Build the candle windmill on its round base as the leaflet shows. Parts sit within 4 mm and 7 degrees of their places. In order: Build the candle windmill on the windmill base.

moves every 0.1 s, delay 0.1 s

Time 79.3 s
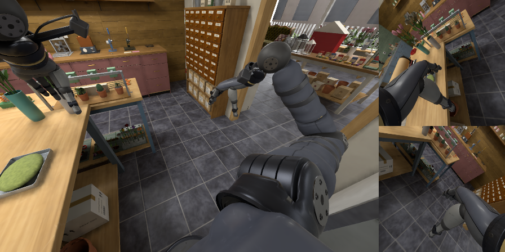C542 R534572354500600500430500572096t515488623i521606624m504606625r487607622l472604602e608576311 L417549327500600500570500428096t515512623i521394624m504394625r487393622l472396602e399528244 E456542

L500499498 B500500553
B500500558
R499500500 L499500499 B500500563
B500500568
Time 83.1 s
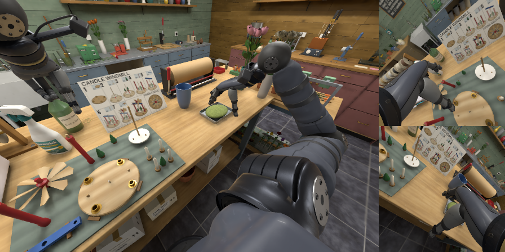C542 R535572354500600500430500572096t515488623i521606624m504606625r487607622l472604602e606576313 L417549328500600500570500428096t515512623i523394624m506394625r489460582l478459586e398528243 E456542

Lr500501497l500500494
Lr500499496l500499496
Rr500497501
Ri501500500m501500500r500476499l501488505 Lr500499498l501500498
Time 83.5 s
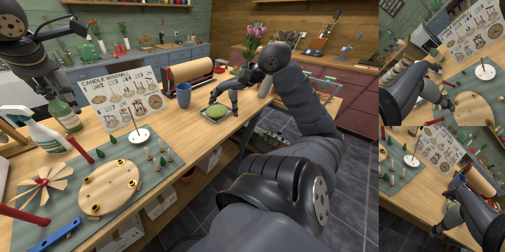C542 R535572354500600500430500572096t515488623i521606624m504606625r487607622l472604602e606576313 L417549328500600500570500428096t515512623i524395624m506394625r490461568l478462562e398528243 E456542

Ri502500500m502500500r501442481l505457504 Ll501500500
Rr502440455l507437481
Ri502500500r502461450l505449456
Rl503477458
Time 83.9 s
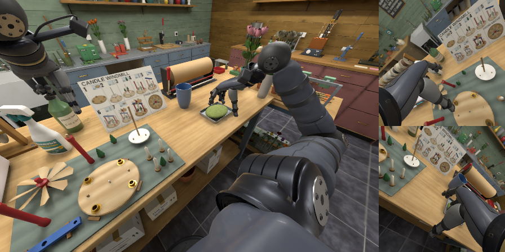C542 R535572354500600500430500572096t515488623i523605624m506606625r488551603l476561605e606576313 L417549328500600500570500428096t515512623i524395624m506394625r490460566l479461560e398528243 E456542

Rr501499488l501498477
Rl500502493
Rr501500498l500501496 E504501
Rr500501496l500500496 E523504
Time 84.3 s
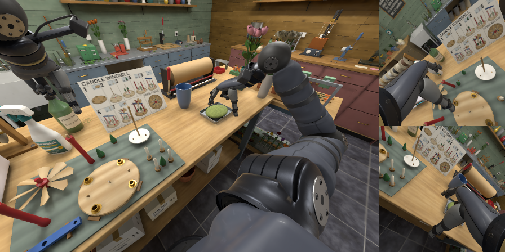C542 R535572354500600500430500572096t515488623i524605624m506606625r490540570l479539563e606576313 L417549328500600500570500428096t515512623i524395624m506394625r490460566l479461560e398528243 E456542

E554509
E587514
E611518
E618519
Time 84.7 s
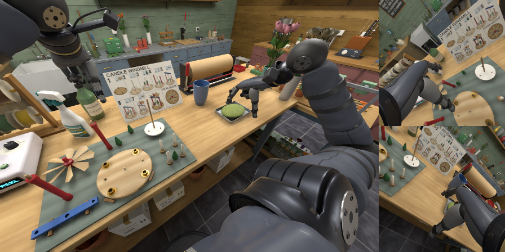C544 R558571346500600500445500584096t515488623i524605624m506606625r490540566l478539559e620576292 L438548342500600500555500417096t515512623i524395624m506394625r490460566l479461560e403527262 E467544

E606517
E578512
hold
hold
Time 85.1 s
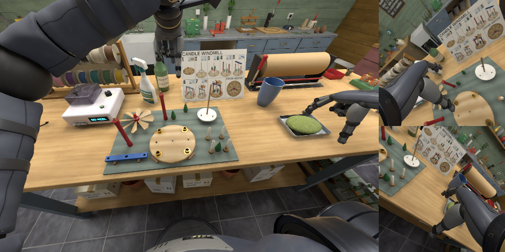C548 R605569309500600500488500599096t515488623i524605624m506606625r490540566l478539559e636574233 L496546359500600500512500401096t515512623i524395624m506394625r490460566l479461560e429526303 E493548

hold
hold
hold
hold
hold
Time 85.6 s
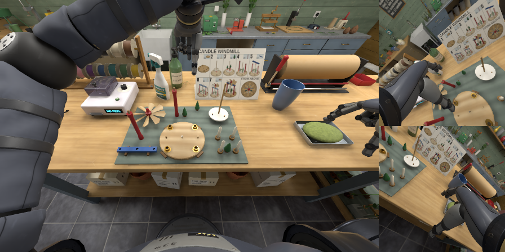C549 R610569302500600500495500600096t515488623i524605624m506606625r490540566l478539559e636574224 L504546359500600500505500400096t515512623i524395624m506394625r490460566l479461560e434526308 E497549

hold
R499500500
R498501502500499501500
R496501504500498501500e501502503
R495502505501498501500e500504505
R493502506501497502500e499504508
R491502507500496502500e500504509
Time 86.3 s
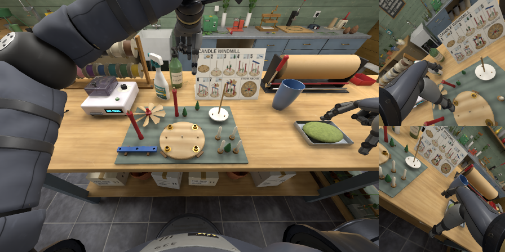C549 R609570303499600501493499600096t515488623i524605624m506606625r490540566l478539559e636574225 L504546359500600500505500400096t515512623i524395624m506394625r490460566l479461560e434526308 E497549

R489503508500496502500e500504511
R488504509501495503500e500505509
R486503511501494503500e500504511 L500500500
R485502512501494503500e500504514
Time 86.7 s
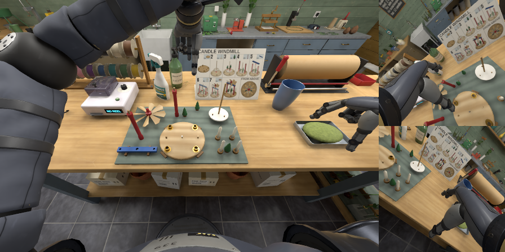C549 R604571307495600501486498599096t515488623i524605624m506606625r490540566l478539559e636576229 L504546359500600500505500400096t515512623i524395624m506394625r490460566l479461560e434526308 E497549

R483502512501493503500e500503515
R482503512501492502500e500503515
R480502513502492502500e499502517
R479501513501492502500e499502519
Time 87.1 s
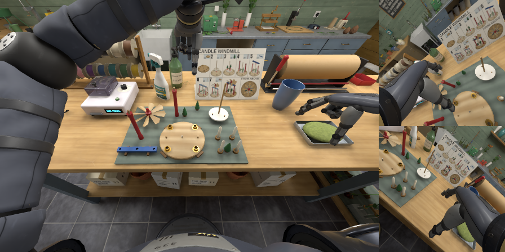C549 R596572312491600501476497597096t515488623i524605624m506606625r490540566l478539559e636577236 L505546359500600500505500400096t515512623i524395624m506394625r490460566l479461560e434526308 E497549

R479500512501492502500e499500518
R478500512501492502500e499499518
R478500511501492501500e499498518
R478500511501492501500e499496518
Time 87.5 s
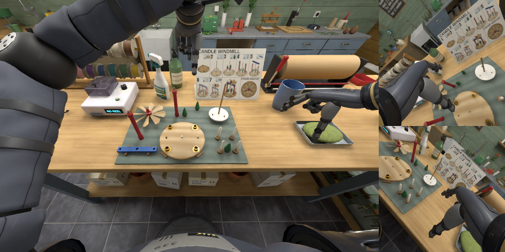C549 R587573318488599501464495593096t515488623i524605624m506606625r490540566l478539559e636577244 L505546359500600500505500400096t515512623i524395624m506394625r490460566l479461560e434526308 E497549

R478500510501492500500e499495518
R479500509501492500500e499494516
R480499508501493500500e499493515
R481500508501494499500e500492513
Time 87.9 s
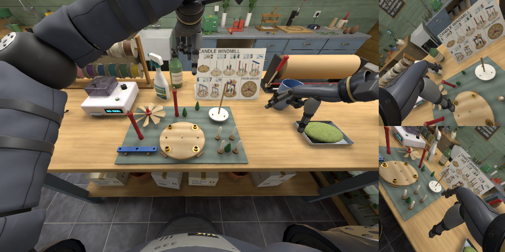C549 R578573323488599501453494588096t515488623i524605624m506606625r490540566l478539559e636574252 L505546359500600500505500400096t515512623i524395624m506394625r490460566l479461560e434526308 E497549

R483500507501494499500e499490513
R485500507501494499500e498490513
R486501506500495498500e500489510
R488501505500495498500e501487507
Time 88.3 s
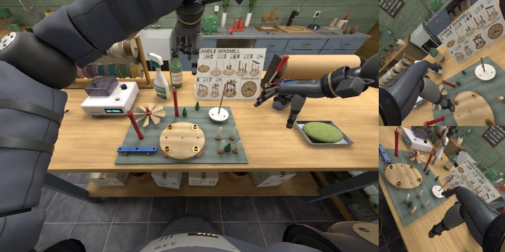C549 R570573326490600501444494583096t515488623i524605624m506606625r490540566l478539559e636569258 L505546359500600500505500400096t515512623i524395624m506394625r490460566l479461560e434526308 E497549

R490501504500496498500e500487507
R492501504500497498500e500488506
R494501504500497498500e501486503
R495502503501498498500e501487501
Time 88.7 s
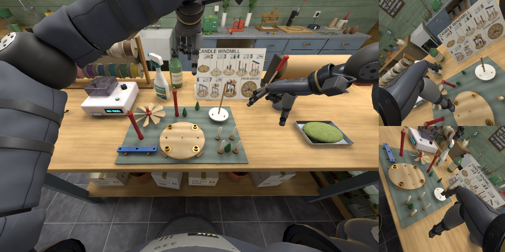C549 R566573328494600500439496579096t515488623i524605624m506606625r490540566l478539559e635564261 L505546359500600500505500400096t515512623i524395624m506394625r490460566l479461560e434526308 E497549

R496502503501499498500e501490501
R498502503500499498500e501491501
R499501502e500491501
R499502502500499499500e501490499
